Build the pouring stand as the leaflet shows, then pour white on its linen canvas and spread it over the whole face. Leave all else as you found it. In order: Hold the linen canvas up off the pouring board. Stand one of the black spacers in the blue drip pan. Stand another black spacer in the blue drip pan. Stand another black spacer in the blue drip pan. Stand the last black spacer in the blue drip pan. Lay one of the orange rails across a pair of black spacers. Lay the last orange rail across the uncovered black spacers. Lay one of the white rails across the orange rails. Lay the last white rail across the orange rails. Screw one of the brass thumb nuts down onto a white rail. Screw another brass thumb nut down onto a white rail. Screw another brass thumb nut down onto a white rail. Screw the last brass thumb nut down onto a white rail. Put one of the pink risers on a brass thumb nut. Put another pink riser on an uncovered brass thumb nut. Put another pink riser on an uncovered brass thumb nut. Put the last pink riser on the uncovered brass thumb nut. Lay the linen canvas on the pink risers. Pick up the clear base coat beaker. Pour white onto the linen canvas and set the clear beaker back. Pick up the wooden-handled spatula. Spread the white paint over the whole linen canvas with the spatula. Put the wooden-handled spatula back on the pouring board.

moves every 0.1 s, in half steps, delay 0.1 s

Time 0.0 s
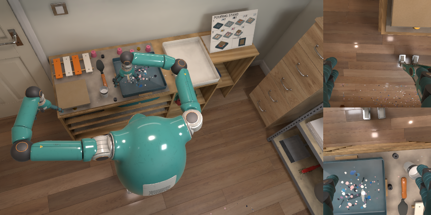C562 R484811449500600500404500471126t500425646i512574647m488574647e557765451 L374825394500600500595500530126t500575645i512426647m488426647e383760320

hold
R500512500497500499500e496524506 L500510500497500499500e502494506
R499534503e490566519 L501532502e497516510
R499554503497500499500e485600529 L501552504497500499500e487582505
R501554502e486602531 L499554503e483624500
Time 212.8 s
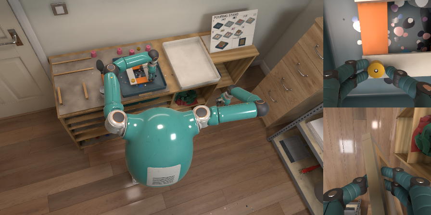C562 R658875451500600500462500593008t500487644i512513646m488511646e670770394 L522852493500600500468500595027t500523645i512478646m488478646e460790451

L500498500
L499502498500496500500
hold
L500500500
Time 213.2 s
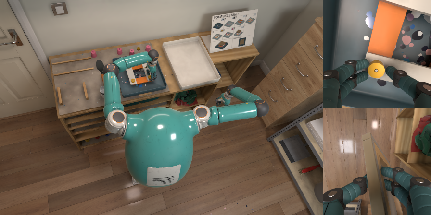C562 R658875451500600500462500593008t500487644i512513646m488511646e670770395 L522852493500600500449500586027t500523645i512478646m488478646e460789451

hold
hold
hold
L501500502
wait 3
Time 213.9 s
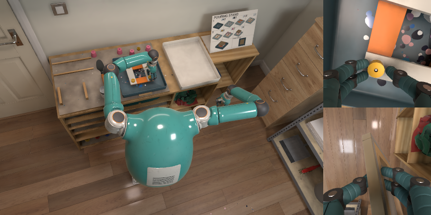C562 R658875451500600500462500593008t500487644i512513646m488511646e670770395 L522852493500600500450500586027t500523645i512478646m488478646e461789451

L498502501500502500500t500496500i500504500m500504500
L498502501500506500500
L500502500500506500500t500496500i500504500m500504500
L500500500500508500500t500496500i500501500m500499500
L500500500500516500500t500493497i500506498m500506498
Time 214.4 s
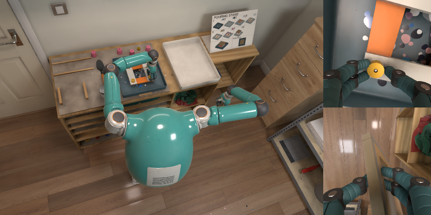C562 R658875451500600500462500593008t500487644i512513646m488511646e670770395 L522853493500600500452500588022t500520645i512481646m488480647e460789451

L500500500500530500500t500484493i500512495m500513495
L502500499500562500500t500481491i500516494m500516494
L502500499500596500500
L502500499499612498500t500484494i500512496m500514496
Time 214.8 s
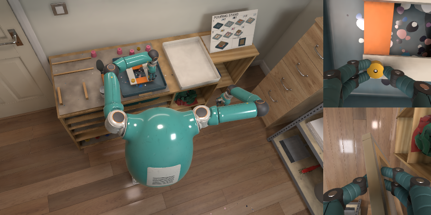C562 R658875451500600500462500593008t500487644i512513646m488511646e670770395 L522853493500600500476500597018t500518644i512482646m488481646e461789451

L502498499499614498500t500485494m500513496
L502498499500616500500i500511497
L502500499500618500500
L502500499500616500500
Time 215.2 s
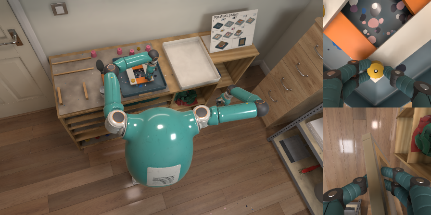C562 R658875451500600500462500593008t500487644i512513646m488511646e670770395 L522853493500600500556500583018t500518645i512483646m488482646e461790451

L501500497500616500500
L499500498499614498500
L499500498499612498500
L499500498499596498500
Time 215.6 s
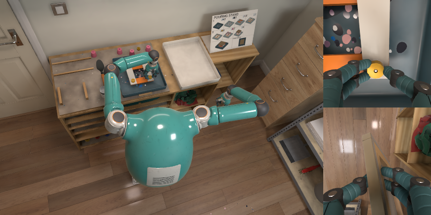C562 R658875451500600500462500593008t500487644i512513646m488511646e670770395 L523853493500600500599500513018t500518645i512483646m488482646e461790451

L500500500500578500500
L500500500500568500500
L500498500500566500500t500484493i500512495m500513495
L499498498499566498500
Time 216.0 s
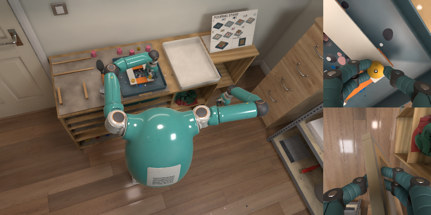C562 R658875451500600500462500593008t500487644i512513646m488511646e670770395 L523853492499600500588500453018t500518645i512483646m488482646e461790451

L499500498499566498500t500481492i500514495m500515495
L500498500500566500500t500484493i500512495m500513495
L500498500500566500500t500481492i500514495m500515495
L500498500500566500500t500479491i500516494m500517494
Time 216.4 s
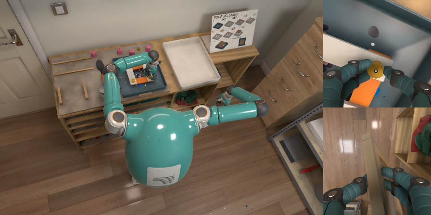C562 R658875451500600500462500593008t500487644i512513646m488511646e670770395 L522853492500600500556500417018t500518645i512483646m488482646e460790451

L498498501499566498500t500478489m500517493
L498498501499566498500
L500498500500564500500i500517493
L500498500500548500500
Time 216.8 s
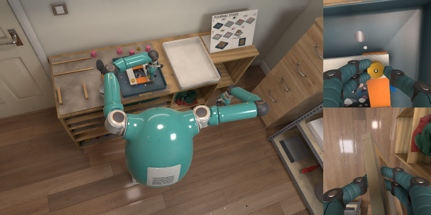C562 R658875451500600500462500593008t500487644i512513646m488511646e670770395 L522853492500600500511500401018t500518645i512483646m488483646e460790451

L500498500500532500500
L502498499500524500500
L504498499500524500500t500479490i500519492m500514494
L504498499500524500500
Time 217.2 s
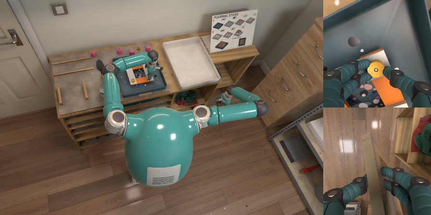C562 R658875452500600500462500593008t500487644i512513646m488511646e670770395 L522853492500600500484500401017t500517644i512481646m488485645e460790451

L504498499499522498500i500520492m500512495
L500500500500500500500
hold
hold
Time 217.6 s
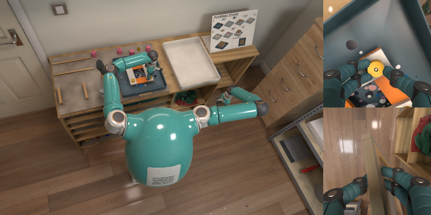C562 R658875451500600500462500593008t500487644i512513646m488511646e670770395 L521853492500600500474500403017t500517644i512481646m488486645e459790451

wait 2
Lt500481492i500519493m500510496
Lt500491497i500509498m500505499
Lt500501500i500499500m500499500
Lt500502500i500498500m500498500
Lt500503500i500497500m500497500
Lt500503500i500497500m500496500
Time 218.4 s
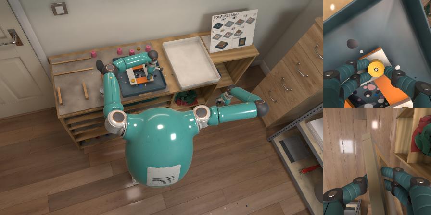C562 R658875451500600500462500593008t500487644i512513646m488511646e670770395 L521853492500600500476500403021t500520645i512479646m488484646e459790451

Li500497500
Li500497500
L500500500i500497500
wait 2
L496484501500496500500
